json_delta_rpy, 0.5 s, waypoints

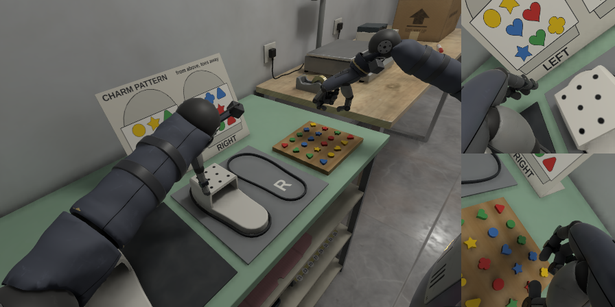R 503 -390 108, 0 0 -100, 89 46 0, 16, tips 17 25 106, 17 69 107, 6 43 74, -10 40 66, -21 39 60. L 575 103 112, 0 0 -100, -100 -2 0, 96, tips 15 11 123, 21 -105 124, 4 -107 126, -12 -106 121, -28 -103 103. Camera 158 303 491, 64 -50 -58, -67 -74 -10

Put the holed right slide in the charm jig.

{"right": {"position": {"x": 18.6, "y": 1.3, "z": -18.9}, "rotation": {"roll": 0.2, "pitch": -0.4, "yaw": 24.0}, "thumb": {"thumb_x": 0.2, "thumb_y": -0.4, "thumb_z": -0.4}, "index": {"index_x": -0.1, "index_y": 0.1, "index_z": 0.0}, "middle": {"middle_x": 0.0, "middle_y": 0.1, "middle_z": -0.5}, "ring": {"ring_x": 0.0, "ring_y": 0.0, "ring_z": 0.1}, "little": {"little_x": 0.3, "little_y": 0.0, "little_z": 0.1}}, "left": {"position": {"x": -6.3, "y": 192.1, "z": 14.8}, "rotation": {"roll": 0.3, "pitch": 0.0, "yaw": 2.2}, "thumb": {"thumb_x": 0.0, "thumb_y": 1.0, "thumb_z": 0.0}, "index": {"index_x": 0.0, "index_y": -1.5, "index_z": 0.0}, "middle": {"middle_x": 0.1, "middle_y": -0.6, "middle_z": -0.1}, "ring": {"ring_x": 0.0, "ring_y": -1.3, "ring_z": 0.1}, "little": {"little_x": -0.1, "little_y": -2.0, "little_z": -0.5}}}
